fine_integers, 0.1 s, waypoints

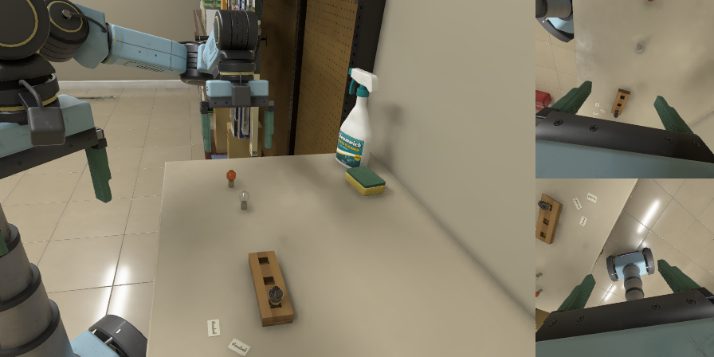R 416 -21 242, 0 0 -100, 0 -100 0, 110. L 388 351 188, 16 -16 -97, 65 76 -2, 110. Camera 794 -171 492, -47 73 -50, 83 56 4
41633,-2077,24220,31414,2,-1,11000,38807,35128,18762,10154,27495,-1429,11000

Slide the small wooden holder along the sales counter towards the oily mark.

41605,-2017,24228,31417,1,-1,11000,39783,33498,19223,11237,26933,-1220,11000
